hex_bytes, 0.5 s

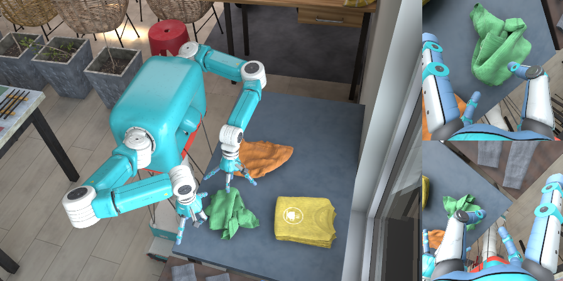R -192 1124 675, 0 100 0, -90 0 43, 34, tips 0 -24 123, 96 0 109, 0 24 123, -96 0 109. L -74 1250 899, -11 95 -30, -15 -32 -94, 70, tips 0 42 123, 96 0 108, 0 -42 123, -96 0 109. Base. Camera 1369, -9 74 67, 99 12 0

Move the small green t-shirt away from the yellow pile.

9527EB8348167F178ABB3800800800800800800800800800800800800750818AF07BD7E18DF708800800800800800800800800800800800800800800800
